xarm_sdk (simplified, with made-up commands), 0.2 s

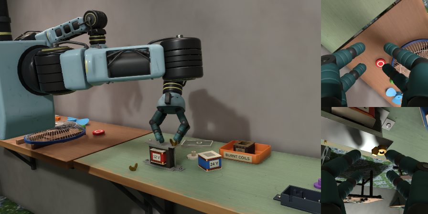R 376 -290 101, -44 -19 -88, 41 -91 0, 35, tips 19 -27 131, 19 24 130, -19 27 131, -19 -27 131. L 440 80 256, 0 -1 -100, -79 61 0, 26, tips 19 21 131, 19 -21 131, -19 -21 131, -19 21 131. Base. Camera -332 -894 367, 73 65 -18, 65 -75 -6
right.set_servo_cartesian([376.1, -289.8, 100.7, -179.7, 28.5, 24.6])
right.set_gripper_position(263)
right.move_thumb(19.0, -27.0, 130.9)
right.move_index(18.6, 23.8, 130.3)
right.move_middle(-18.6, 27.1, 131.1)
right.move_ring(-18.6, -26.9, 131.0)
left.set_servo_cartesian([440.2, 80.1, 255.9, -179.7, -0.2, -127.9])
left.set_gripper_position(197)
left.move_thumb(18.5, 20.8, 131.2)
left.move_index(18.6, -21.3, 131.2)
left.move_middle(-18.6, -21.2, 130.9)
left.move_ring(-18.6, 20.7, 130.8)
base.move(0.0, 0.0, 0.0)

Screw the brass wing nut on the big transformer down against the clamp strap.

right.set_servo_cartesian([348.6, -281.5, 101.0, -179.8, 28.6, 24.5])
right.set_gripper_position(294)
right.move_thumb(19.0, -27.7, 130.7)
right.move_index(18.6, 28.4, 131.3)
right.move_middle(-18.6, 27.5, 131.1)
right.move_ring(-18.6, -27.2, 131.1)
left.set_servo_cartesian([440.0, 79.9, 256.0, -179.8, -0.2, -128.0])
left.move_thumb(18.5, 20.9, 131.2)
left.move_index(18.6, -21.4, 131.4)
left.move_middle(-18.6, -21.3, 130.8)
left.move_ring(-18.6, 20.7, 130.9)
base.move(0.0, -0.1, 0.0)
